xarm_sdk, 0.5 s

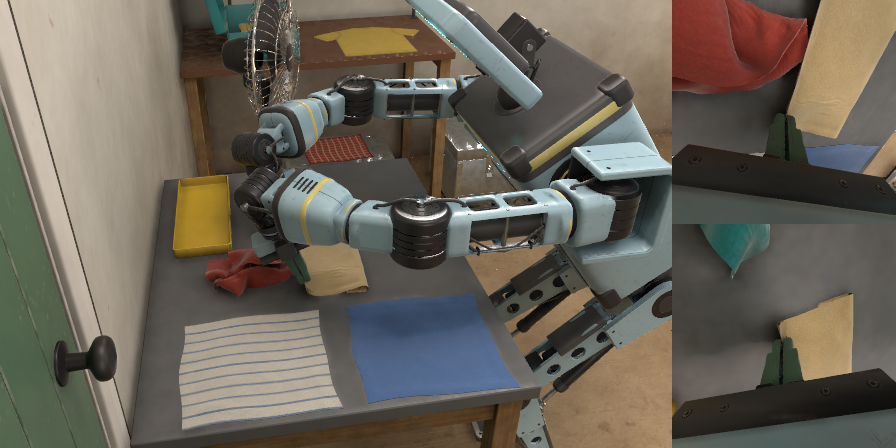R 593 -106 792, -35 -1 -94, -94 0 35, 2. L 598 86 792, -34 0 -94, -94 -1 34, 2. Base. Camera 692 1115 1554, -13 -84 -53, -99 17 -2
right.set_servo_cartesian([593.1, -106.2, 791.6, 159.2, -0.5, -90.0])
right.set_gripper_position(14)
left.set_servo_cartesian([598.0, 85.6, 792.4, 160.1, 0.1, -89.6])
left.set_gripper_position(14)
base.move(0.0, 0.0, 0.0)

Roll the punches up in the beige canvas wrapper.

right.set_servo_cartesian([593.9, -106.5, 785.2, 159.2, -0.5, -90.0])
right.set_gripper_position(22)
left.set_servo_cartesian([599.0, 86.5, 786.4, 160.1, 0.3, -89.6])
left.set_gripper_position(22)
